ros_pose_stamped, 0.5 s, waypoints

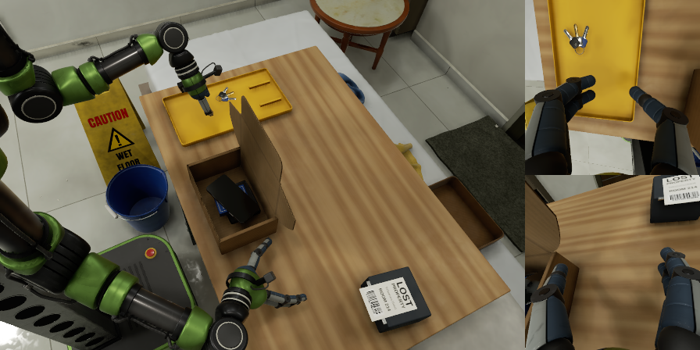R 450 -345 924, 84 11 -53, 2 -99 -17, 126, tips 0 -75 146, 12 74 147, -12 74 147. L 499 202 936, 28 13 -95, -11 -98 -16, 48, tips 0 33 146, 12 -32 147, -12 -32 146. Base. Camera 252 -547 1775, 28 45 -85, 88 -47 4
right_pose: {position: {x: 0.4498, y: -0.3445, z: 0.9243}, orientation: {x: -0.875, y: 0.032, z: -0.476, w: 0.080}}
right_gripper: {position: 0.1261}
right_thumb: {thumb_x: 0.0000, thumb_y: -0.0748, thumb_z: 0.1456}
right_index: {index_x: 0.0115, index_y: 0.0736, index_z: 0.1467}
right_middle: {middle_x: -0.0115, middle_y: 0.0736, middle_z: 0.1467}
left_pose: {position: {x: 0.4986, y: 0.2019, z: 0.9365}, orientation: {x: -0.986, y: 0.064, z: -0.138, w: 0.074}}
left_gripper: {position: 0.0478}
left_thumb: {thumb_x: 0.0000, thumb_y: 0.0331, thumb_z: 0.1457}
left_index: {index_x: 0.0115, index_y: -0.0317, index_z: 0.1468}
left_middle: {middle_x: -0.0115, middle_y: -0.0320, middle_z: 0.1465}
base: {forward: 0.0000, left: 0.0000, turn_left: 0.000}

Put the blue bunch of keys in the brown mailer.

right_pose: {position: {x: 0.4497, y: -0.3442, z: 0.9244}, orientation: {x: -0.875, y: 0.032, z: -0.477, w: 0.079}}
left_pose: {position: {x: 0.5879, y: 0.2893, z: 0.8996}, orientation: {x: -0.978, y: -0.162, z: -0.121, w: 0.052}}
left_gripper: {position: 0.0481}
left_thumb: {thumb_x: 0.0000, thumb_y: 0.0336, thumb_z: 0.1453}
left_index: {index_x: 0.0115, index_y: -0.0313, index_z: 0.1466}
left_middle: {middle_x: -0.0115, middle_y: -0.0324, middle_z: 0.1465}
base: {forward: 0.0000, left: 0.0002, turn_left: 0.000}
